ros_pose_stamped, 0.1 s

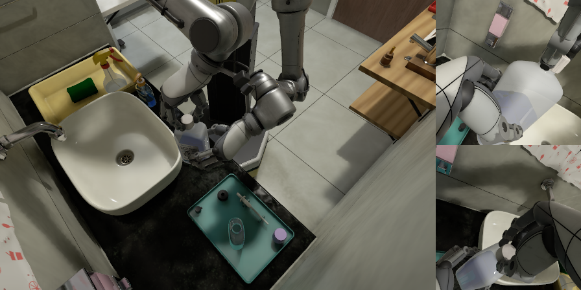R 535 132 369, 0 0 -100, 63 -78 0, 20, tips 15 31 134, 26 66 136, 6 69 136, -11 47 60. L 535 139 264, 8 -88 -46, -100 -9 0, 51, tips 13 -16 134, 25 -83 135, 7 -84 135, -11 -84 131. Base. Camera 844 350 856, -47 -22 -85, -36 93 -4
right_pose: {position: {x: 0.5355, y: 0.1323, z: 0.3690}, orientation: {x: 0.943, y: 0.334, z: 0.001, w: 0.001}}
right_gripper: {position: 0.0201}
right_thumb: {thumb_x: 0.0153, thumb_y: 0.0311, thumb_z: 0.1342}
right_index: {index_x: 0.0264, index_y: 0.0660, index_z: 0.1356}
right_middle: {middle_x: 0.0064, middle_y: 0.0687, middle_z: 0.1359}
right_ring: {ring_x: -0.0107, ring_y: 0.0471, ring_z: 0.0601}
left_pose: {position: {x: 0.5351, y: 0.1385, z: 0.2636}, orientation: {x: 0.631, y: -0.577, z: 0.383, w: 0.349}}
left_gripper: {position: 0.0511}
left_thumb: {thumb_x: 0.0130, thumb_y: -0.0164, thumb_z: 0.1340}
left_index: {index_x: 0.0253, index_y: -0.0833, index_z: 0.1354}
left_middle: {middle_x: 0.0069, middle_y: -0.0840, middle_z: 0.1351}
left_ring: {ring_x: -0.0111, ring_y: -0.0841, ring_z: 0.1314}
base: {forward: 0.0000, left: 0.0000, turn_left: 0.000}

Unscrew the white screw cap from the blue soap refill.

right_pose: {position: {x: 0.5351, y: 0.1327, z: 0.3700}, orientation: {x: 0.917, y: 0.399, z: 0.001, w: 0.001}}
right_gripper: {position: 0.0052}
right_thumb: {thumb_x: 0.0153, thumb_y: 0.0511, thumb_z: 0.1282}
right_index: {index_x: 0.0234, index_y: 0.0560, index_z: 0.1327}
right_middle: {middle_x: 0.0065, middle_y: 0.0567, middle_z: 0.1309}
right_ring: {ring_x: -0.0107, ring_y: 0.0472, ring_z: 0.0602}
left_pose: {position: {x: 0.5350, y: 0.1386, z: 0.2641}, orientation: {x: 0.631, y: -0.577, z: 0.382, w: 0.349}}
left_gripper: {position: 0.0358}
left_thumb: {thumb_x: 0.0160, thumb_y: -0.0555, thumb_z: 0.1230}
left_index: {index_x: 0.0234, index_y: -0.0608, index_z: 0.1305}
left_middle: {middle_x: 0.0066, middle_y: -0.0713, middle_z: 0.1321}
left_ring: {ring_x: -0.0112, ring_y: -0.0789, ring_z: 0.1310}
base: {forward: -0.0001, left: 0.0000, turn_left: 0.000}
